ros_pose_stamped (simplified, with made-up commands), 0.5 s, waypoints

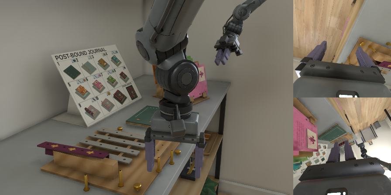R 326 -371 1029, 12 77 -63, -93 32 21, 19. L 304 329 901, 0 0 -100, 98 17 0, 94. Base. Camera 148 822 1220, 39 -87 -29, -91 -41 -1
right_pose: {position: {x: 0.3264, y: -0.3714, z: 1.0288}, orientation: {x: -0.488, y: 0.760, z: 0.320, w: 0.287}}
right_gripper: {position: 0.0192}
left_pose: {position: {x: 0.3044, y: 0.3288, z: 0.9006}, orientation: {x: -0.642, y: -0.766, z: -0.001, w: 0.001}}
left_gripper: {position: 0.0940}
base: {forward: 0.0000, left: 0.0000, turn_left: 0.000}

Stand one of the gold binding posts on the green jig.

right_pose: {position: {x: 0.3265, y: -0.3714, z: 1.0290}, orientation: {x: -0.488, y: 0.760, z: 0.319, w: 0.286}}
left_pose: {position: {x: 0.3045, y: 0.3291, z: 0.9007}, orientation: {x: -0.642, y: -0.766, z: -0.001, w: 0.001}}
base: {forward: 0.0444, left: -0.1247, turn_left: 0.001}
